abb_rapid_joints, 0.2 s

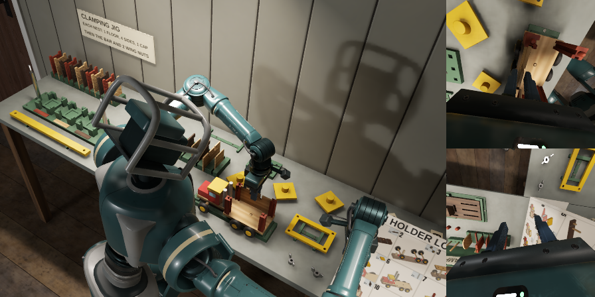R joints 118 76 -94 104 -77 110 -106, 389 -401 1043, 1 0 -100, 69 72 1, 56. L joints 106 13 -104 100 -76 78 18, 401 -7 912, 0 1 -100, -91 -42 -1, 15. Torso joints 323. Base. Camera -234 -693 1983, 43 59 -68, 83 -55 4
T_ROB_R: MoveAbsJ [118.0,75.8,-94.3,103.8,-77.5,109.9,-106.1], vmax, fine, tool0;
T_ROB_R: g_MoveTo 56.4;
T_ROB_L: MoveAbsJ [106.3,12.9,-104.1,99.5,-76.0,78.2,17.9], vmax, fine, tool0;
T_ROB_L: g_MoveTo 15.2;
Set_torso [323.5];
Set_base [0.0,0.0,0.0];

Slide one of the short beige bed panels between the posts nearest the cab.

T_ROB_L: MoveAbsJ [106.9,13.0,-103.6,99.5,-75.3,78.8,17.7], vmax, fine, tool0;
Set_base [0.0,0.1,0.0];
